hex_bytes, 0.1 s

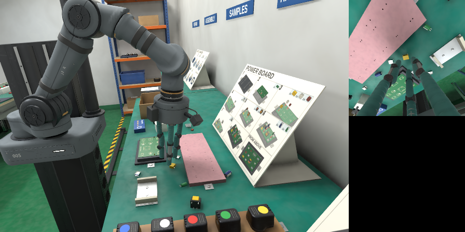R -44 358 568, -12 99 6, 7 7 -100, 34. Base. Camera 396, -3 36 93, 100 7 0

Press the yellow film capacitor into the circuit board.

8008028417FE80C805BCD800800800
